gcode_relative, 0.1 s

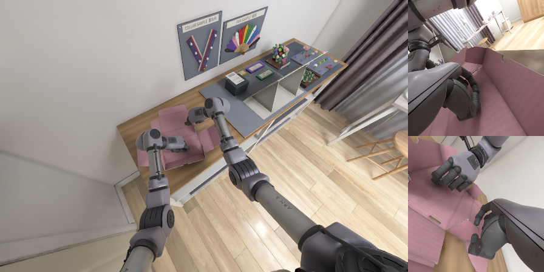R 677 -104 831, 33 12 -94, 13 98 17, 8, tips 16 30 108, 22 63 109, 5 44 74, -11 40 65, -27 37 59. L 549 -6 780, 0 -22 -98, 4 98 -22, 0, tips 17 -42 105, 21 -52 109, 5 -44 68, -12 -41 60, -27 -39 55. Base. Camera 223 -20 1490, 47 -15 -87, -32 -95 0

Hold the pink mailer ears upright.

T1 G91 G1 X0.2 Y0.2 Z-1.2 A0.0 B0.0 C0.0 S0.7
